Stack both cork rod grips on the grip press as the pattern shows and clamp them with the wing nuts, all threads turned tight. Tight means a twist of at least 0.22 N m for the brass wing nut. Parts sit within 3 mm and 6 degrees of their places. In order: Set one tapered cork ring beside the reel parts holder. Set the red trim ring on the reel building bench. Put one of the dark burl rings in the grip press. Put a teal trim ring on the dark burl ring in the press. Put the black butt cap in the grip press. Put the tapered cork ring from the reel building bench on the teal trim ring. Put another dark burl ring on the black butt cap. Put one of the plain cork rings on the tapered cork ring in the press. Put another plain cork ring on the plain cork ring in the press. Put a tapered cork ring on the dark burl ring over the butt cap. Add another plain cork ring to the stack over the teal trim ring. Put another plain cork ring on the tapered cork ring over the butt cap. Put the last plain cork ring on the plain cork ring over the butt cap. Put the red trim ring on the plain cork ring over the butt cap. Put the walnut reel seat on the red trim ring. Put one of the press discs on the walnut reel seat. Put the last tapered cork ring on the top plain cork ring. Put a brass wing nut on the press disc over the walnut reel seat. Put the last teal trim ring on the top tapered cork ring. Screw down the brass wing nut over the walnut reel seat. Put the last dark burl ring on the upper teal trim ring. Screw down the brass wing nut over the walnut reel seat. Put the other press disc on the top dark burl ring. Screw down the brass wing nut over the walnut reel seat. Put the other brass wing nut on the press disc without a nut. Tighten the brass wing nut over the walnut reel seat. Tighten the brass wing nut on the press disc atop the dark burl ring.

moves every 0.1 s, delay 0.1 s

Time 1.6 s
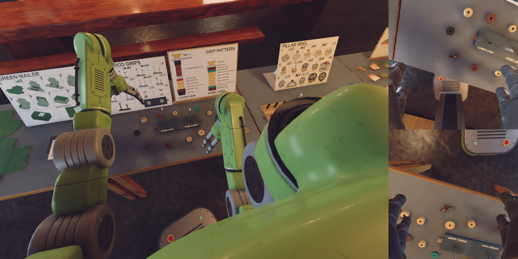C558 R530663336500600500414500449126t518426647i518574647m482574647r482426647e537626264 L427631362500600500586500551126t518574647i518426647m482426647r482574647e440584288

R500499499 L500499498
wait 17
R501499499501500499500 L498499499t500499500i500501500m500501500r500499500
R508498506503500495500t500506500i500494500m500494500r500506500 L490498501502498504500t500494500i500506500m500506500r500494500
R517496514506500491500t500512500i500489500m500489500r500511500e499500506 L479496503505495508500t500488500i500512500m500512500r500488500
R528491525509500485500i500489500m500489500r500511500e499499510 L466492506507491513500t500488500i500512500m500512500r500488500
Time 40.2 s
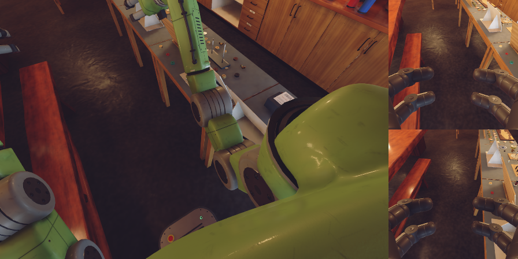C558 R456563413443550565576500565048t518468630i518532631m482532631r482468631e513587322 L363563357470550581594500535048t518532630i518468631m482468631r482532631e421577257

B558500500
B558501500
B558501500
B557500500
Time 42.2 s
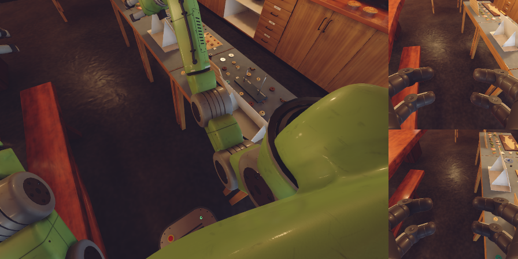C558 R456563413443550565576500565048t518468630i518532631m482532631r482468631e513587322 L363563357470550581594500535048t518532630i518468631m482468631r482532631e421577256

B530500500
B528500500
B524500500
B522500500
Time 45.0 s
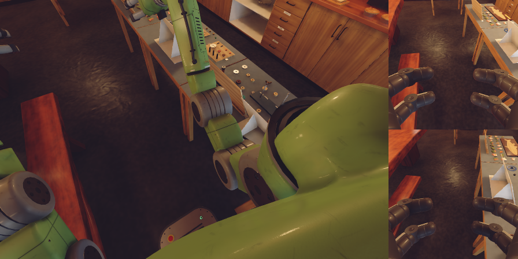C558 R456563413443550566576500565048t518468630i518532631m482532631r482468631e514587321 L363563357469550581594500535048t518532630i518468631m482468631r482532631e421577255

B545501500
B548500500
B550500500
B551500500
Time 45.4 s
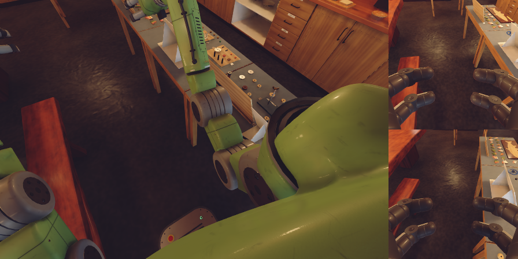C558 R456563413443550566576500565048t518468630i518532631m482532631r482468631e514587321 L363563357470550581594500535048t518532630i518468631m482468631r482532631e422577255

B552500500
B554500501
B555501501
B557501500
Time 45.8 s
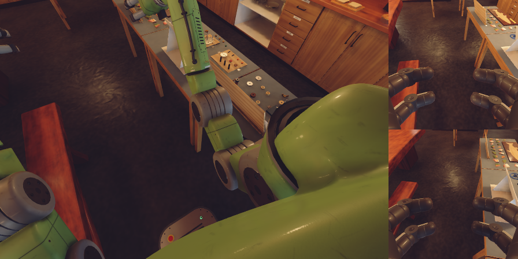C558 R456563413443550566576500565048t518468630i518532631m482532631r482468631e514587320 L363563357469550581594500535048t518532630i518468631m482468631r482532631e422577254

B557500500
B557500500
B556500500
B556500500
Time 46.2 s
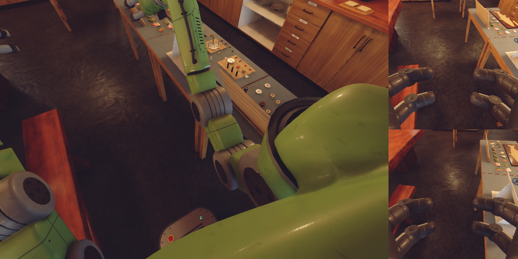C558 R456563413443550565576500565048t518468630i518532631m482532631r482468631e515587320 L363563357470550581594500535048t518532630i518468631m482468631r482532631e422577254

B556500500
B555501500
B553501500
B552500500
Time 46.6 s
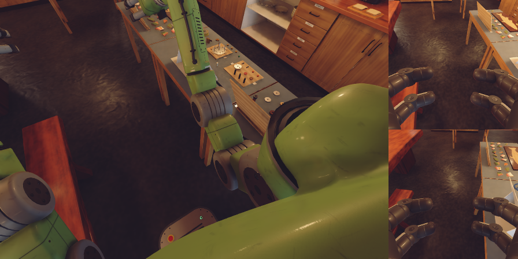C558 R456563413443550565576500565048t518468630i518532631m482532631r482468631e514587320 L363563357469550581594500535048t518532630i518468631m482468631r482532631e422577254

B550500500
B547500500
B544500500
B542500500
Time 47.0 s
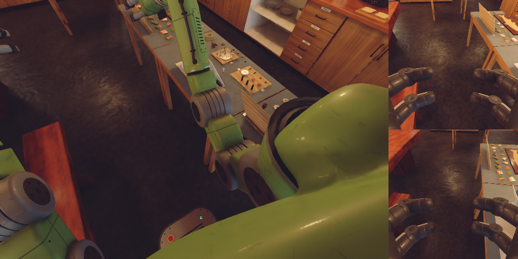C558 R456563412443550565576500565048t518468630i518532631m482532631r482468631e515587320 L363563357470550581594500535048t518532630i518468631m482468631r482532631e422577254

B539500500
B536500500
B532500500
B529501500
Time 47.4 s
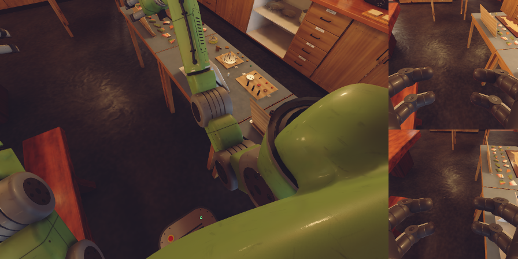C558 R456563412443550565576500565048t518468630i518532631m482532631r482468631e514587321 L363563357470550581594500535048t518532630i518468631m482468631r482532631e422577255

B525501500
B521500501
B517500501
B513500500
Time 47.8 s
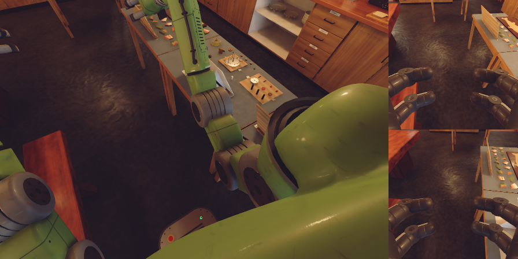C558 R456563412443550565576500565048t518468630i518532631m482532631r482468631e514587321 L363563356470550581594500535048t518532630i518468631m482468631r482532631e422577255

B509500499
hold
B502500498
B501501494
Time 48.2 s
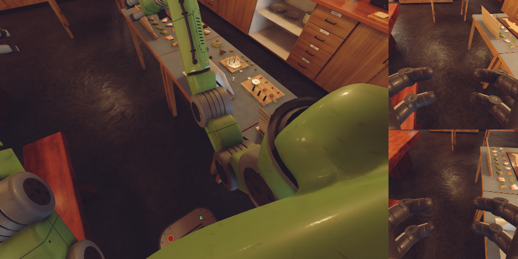C558 R456563412443550565576500565048t518468630i518532631m482532631r482468631e514587322 L363563356470550581594500535048t518532630i518468631m482468631r482532631e421577256

B503503487
B504504479
B506506472
B507507465
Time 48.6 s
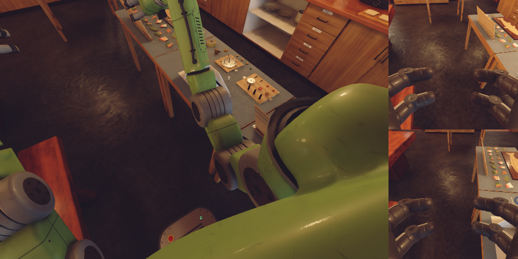C558 R456563413443550566576500565048t518468630i518532631m482532631r482468631e512587323 L363563357470550581594500535048t518532630i518468631m482468631r482532631e420577256

B509508458
B510509452
B511510446
B512511440
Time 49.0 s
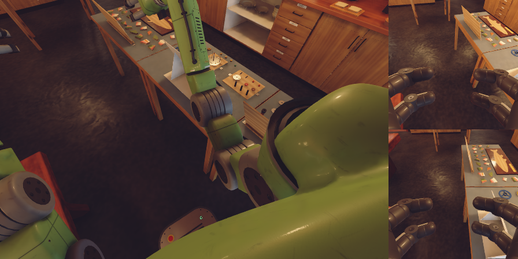C558 R456563413443550565576500565048t518468630i518532631m482532631r482468631e512587322 L363563357470550581594500535048t518532630i518468631m482468631r482532631e421577255

B514512435
B515513430
B516513426
B516514422
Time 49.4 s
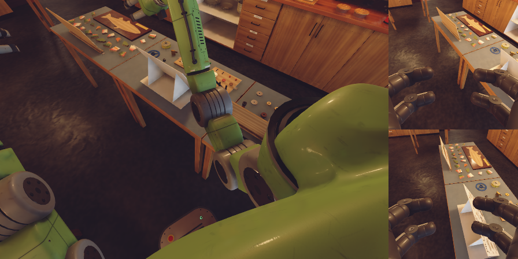C558 R456563413443550566576500565048t518468630i518532631m482532631r482468631e511587323 L363563357470550581594500535048t518532630i518468631m482468631r482532631e421577254

B517515418
B518515416
B519515413
B519516412
